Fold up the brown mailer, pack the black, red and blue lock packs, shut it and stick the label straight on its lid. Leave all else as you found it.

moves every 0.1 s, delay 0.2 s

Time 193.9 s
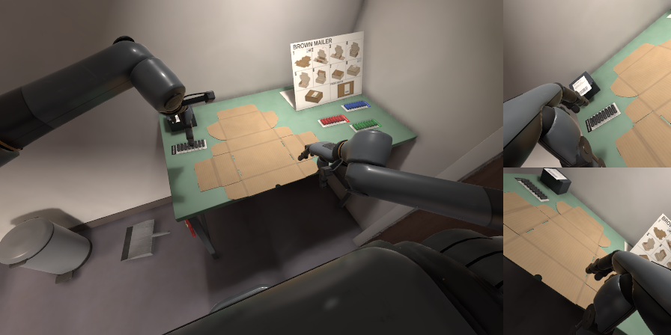C553 R547625345499600500464500593096t517487622i529606624m506607625r482607621e624559264 L452600364501600500535500406096t517513622i529394623m506393625r482393621e396551277 E480553

hold
R500497500 L500497500
R500491500e500491500 L500491500e500491500
R500485500e500484500 L500485500e500484500
R500485499e500483501 L500485499e500485499
R500491499e500491500 L500492499e500491500
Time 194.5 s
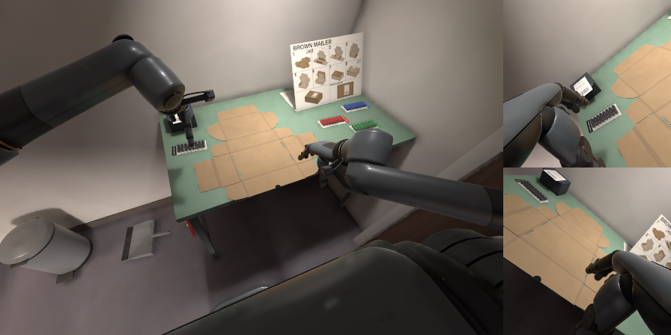C553 R547625345499600500464500593096t517487622i529606624m506607625r482607621e624560263 L452600364501600500535500406096t517513622i529394623m506393625r482393621e396552277 E480553

hold
hold
hold
R500500500
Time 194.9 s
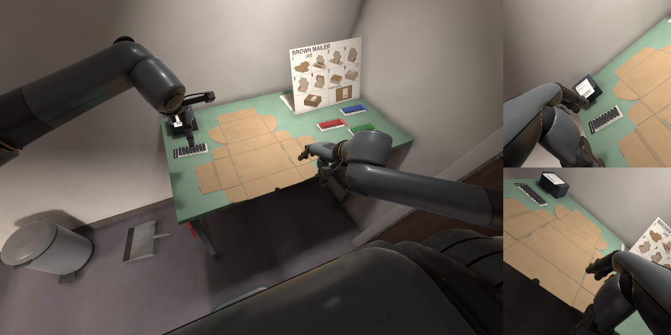C553 R547625345499600500464500593096t517487622i529606623m506607625r482607621e624559264 L452600364501600501535500406096t517513622i529394623m506393625r482393621e396551277 E480553

hold
B500500498
B498500491
B497500481
B495500471
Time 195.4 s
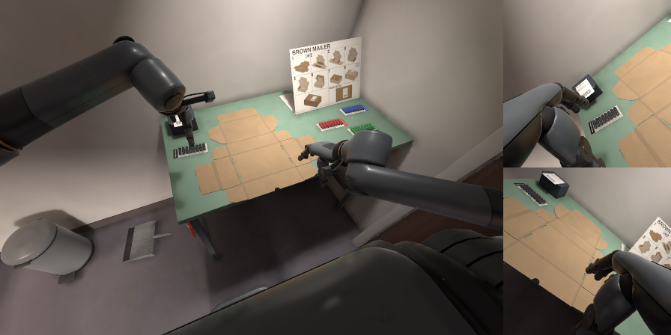C553 R547625345499600500464500593096t517487622i529606623m506607625r482607621e624559264 L452600364501600500535500406096t517513622i529394623m506393625r482393621e396551278 E480553

R502500499 L502499499 B494500462
B493500455
L502499500 B491500447
Re501495500 B490501441
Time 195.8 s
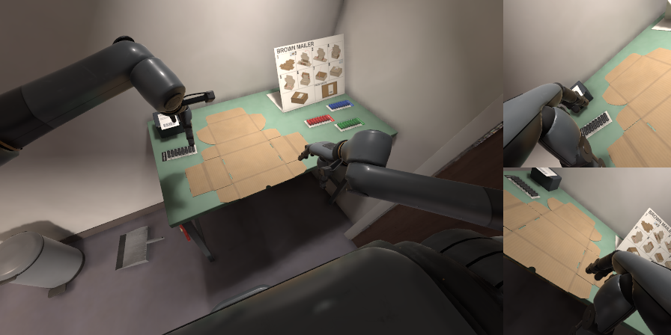C553 R548625345499600500464500593096t517487622i529606623m506607625r482607621e624559264 L452600364501600500535500406096t517513622i529394623m506393625r482393621e397551277 E480553

R501499499 B489501435
B488501430
B487501426
L501500499 B487501422
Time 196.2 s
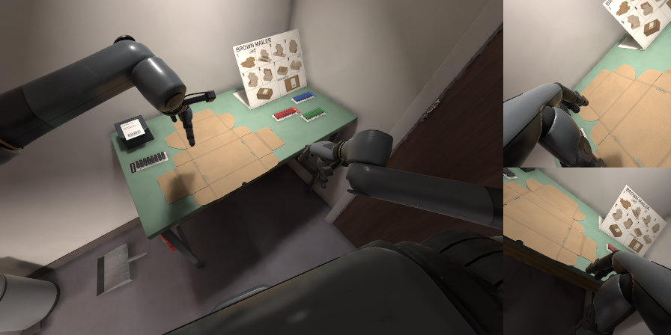C553 R548625345499600500464500593096t517487622i529606623m506607625r482607621e624557264 L453600364501600500535500406096t517513622i529394623m506393625r482393621e397551277 E480553

R500500499 B487501420
L500500500 B486501419
B486501419
B486501420
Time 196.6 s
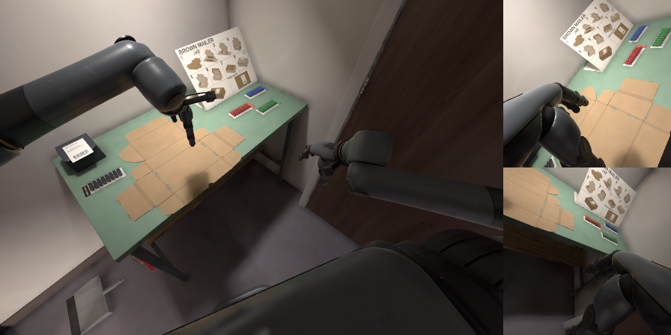C553 R548625345499600500464500593096t517487622i529606623m506607625r482607621e624558264 L453600364501600500535500406096t517513622i529394623m506393625r482393621e397551278 E480553

B487501422
B487501425
B488501429
B489501434
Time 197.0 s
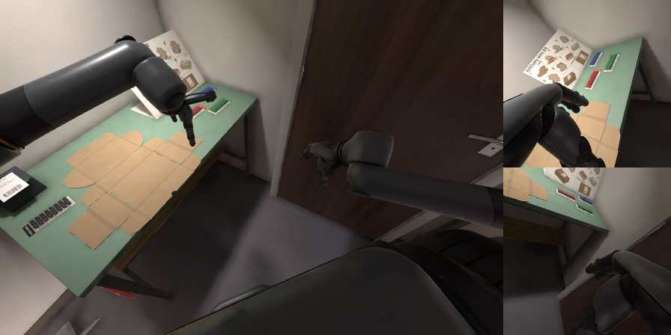C553 R548625345499600500464500593096t517487622i529606623m506607625r482607621e624558264 L453600365501600500535500406096t517513622i529394623m506393625r482393621e397551278 E480553

B490501440
B491501447
L498500499 B492501455
B494501463
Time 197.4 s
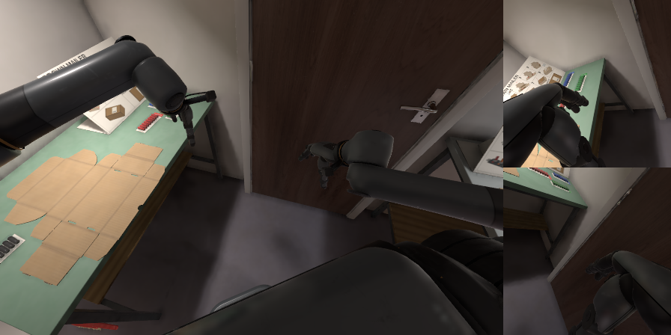C553 R548625345499600500464500593096t517487622i529606623m506607625r482607621e624558264 L453600365501600500535500406096t517513622i529394623m506393625r482393621e397551278 E480553

R498499500 B495501471
B496501479
B498500488
R499500501e500503500 L498500500 B501500497
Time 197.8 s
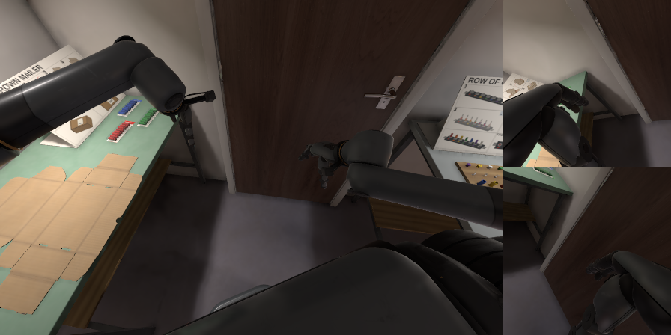C553 R548625345499600500464499593096t517487622i529606623m506607625r482607621e624558264 L452600364501600501535500406096t517513622i529394623m506393625r482393621e396551278 E480553

Re500503500 B508500501
B518501502
B528500502
B537500500
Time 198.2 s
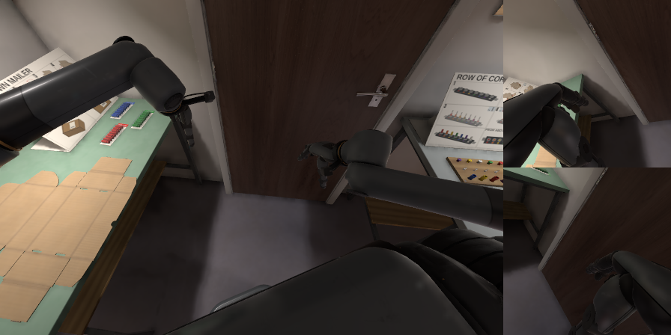C553 R547625346499600500464499593096t517487622i529606623m506607625r482607621e623559265 L452600365500600501535501406096t517513622i529394623m506393625r482393621e396551278 E480553

B545500501
R500501501 B553500504
B559500505
B563501506
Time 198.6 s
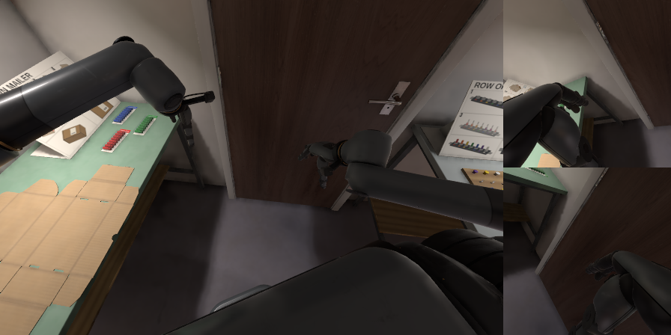C553 R547625346499600500464499593096t517487622i529606623m506607625r482607621e623559264 L452600365501600501535500406096t517513622i529394623m506393625r482393621e396551278 E480553

B565501507
B567501506
B566500504
B563500505
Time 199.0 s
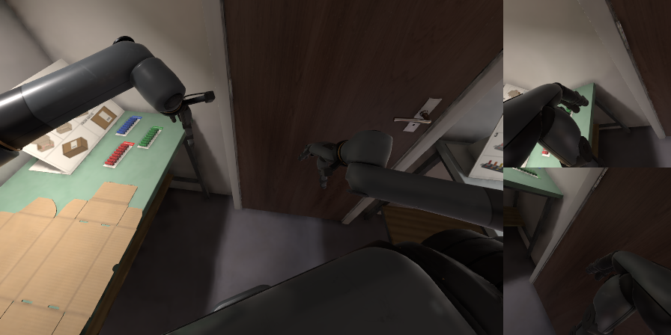C553 R547625345499600500464500593096t517487622i529606623m506607625r482607621e624559264 L452600364501600500535500406096t517513622i529394623m506393625r482393621e396551277 E480553

B560500506
B555501507
B548500505
L500499498 B539500503
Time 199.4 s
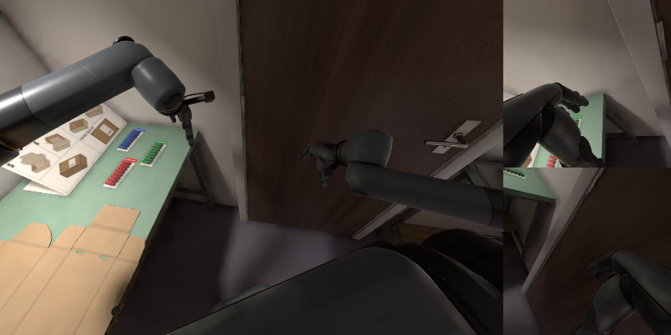C553 R547625345499600500464500593096t517487622i529606623m506607625r482607621e624559263 L452600364501600500535500406096t517513622i529394623m506393625r482393621e396551277 E480553

B530500502
B521500503
B511500501
B502500503
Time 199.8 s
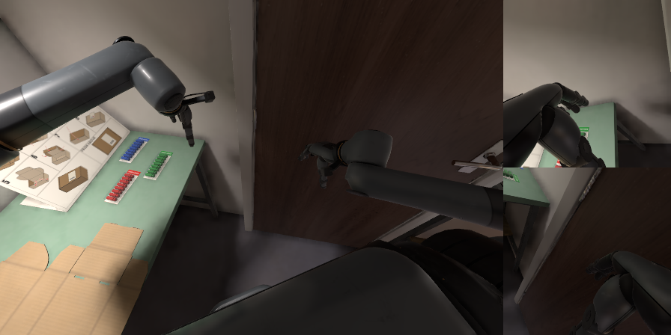C553 R548626345499600500464500593096t517487622i529606623m506607625r482607621e624558263 L452601364501600500535500406096t517513622i529394623m506393625r482393621e397551276 E480553

B499500511
B498500522
R499500500 B498500532
L497501501 B497500541
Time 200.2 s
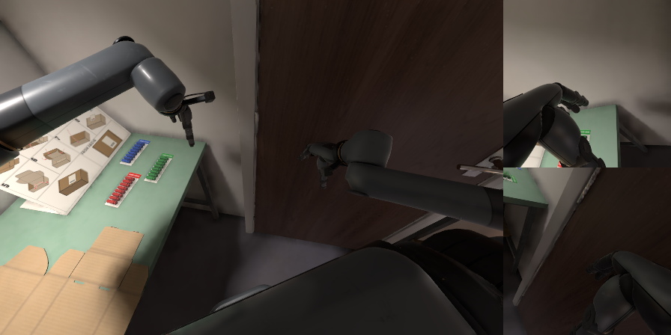C553 R547625345499600500464500593096t517487622i529606623m506607625r482607621e624559264 L452600364501600500535500406096t517513622i529394623m506393625r482393621e396551277 E480553

R498500501 B497500548
B496500555
R499499499 L500499498 B496500561
B495500567
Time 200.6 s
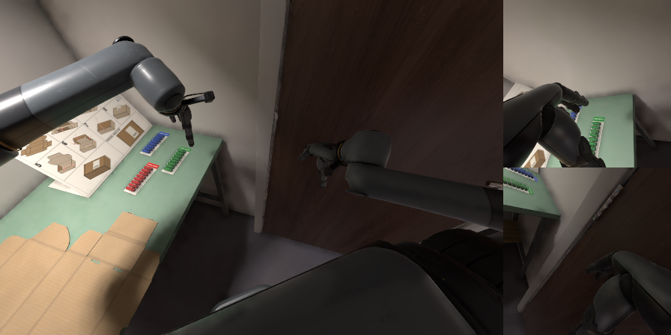C553 R547626345499600500464500593096t517487622i529606623m506607625r482607621e624559264 L452600364501600500535500406096t517513622i529394623m506393625r482393621e396551277 E480553

L499500500 B495500573
B495500577
L499500499 B495500580
L499500499 B495500581
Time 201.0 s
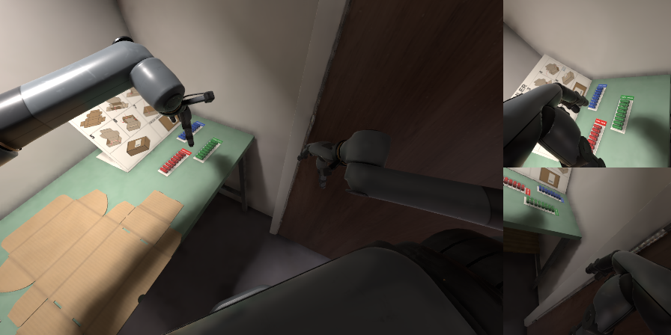C553 R547625346499600500464500593096t517487622i529606623m506607625r482607621e623559264 L452600364501600500535500406096t517513622i529394623m506393625r482393621e396551277 E480553

B494500582
B494500581
B495500579
B495500576
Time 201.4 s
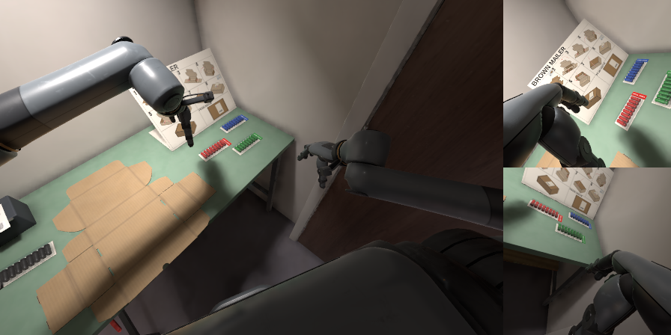C553 R547625345499600500464500593096t517487622i529606623m506607625r482607621e624559264 L452600364501600500535500406096t517513622i529394623m506393625r482393621e396551277 E480553

B495500572
B495500567
B496500560
B496500552
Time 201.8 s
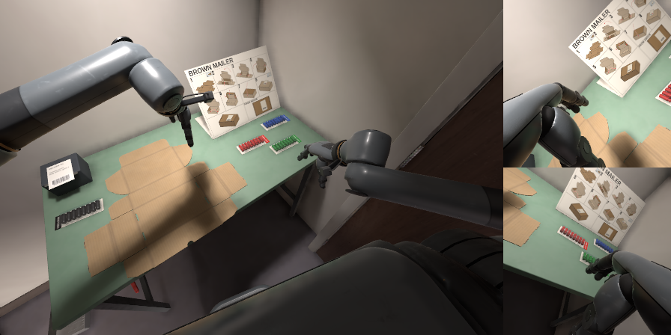C553 R547625345499600500464500593096t517487622i529606623m506607625r482607621e624559264 L452600364501600500535500406096t517513622i529394623m506393625r482393621e396551277 E480553

L501500500 B497500544
R501500500 B497500536
L502500500 B498500527
B499500517
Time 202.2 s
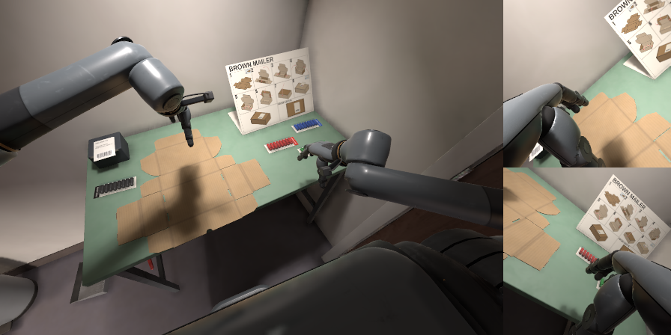C553 R547625346499600500464500593096t517487622i529606623m506607625r482607621e624559264 L452600364501600501535500406096t517513622i529394623m506393625r482393621e396551277 E480553

R502500499 L502499501 B499500507
hold
R501500500
hold
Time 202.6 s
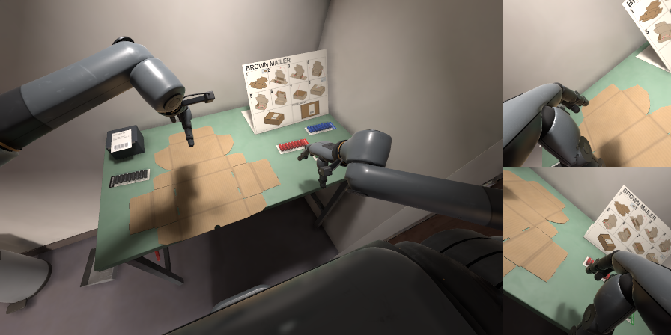C553 R548625345499600500464500593096t517487622i529606623m506607625r482607621e624559264 L452600364501600501535500406096t517513622i529394623m506393625r482393621e397551277 E480553

hold
hold
E505498
E525490
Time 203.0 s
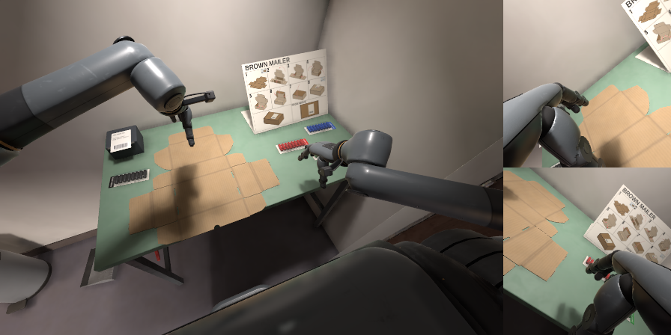C553 R547625345499600500464500593096t517487622i529606623m506607625r482607621e624559264 L452600364501600500535500406096t517513622i529394623m506393625r482393621e396551277 E480553

E552479
E572471
E570472
E548481
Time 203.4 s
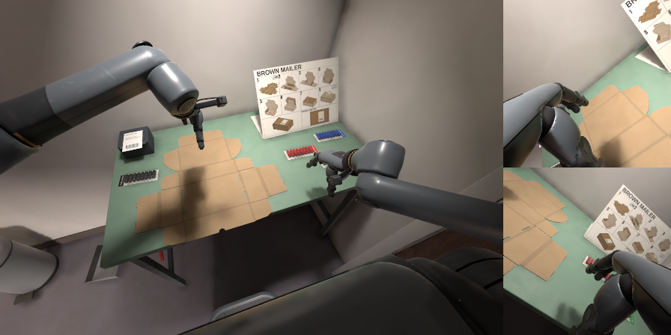C551 R557626340499600500472500596096t517487622i529606623m506607625r482607621e626559252 L464601368501600500526500404096t517513622i529394623m506393625r482393621e401552286 E485550

hold
hold
hold
hold
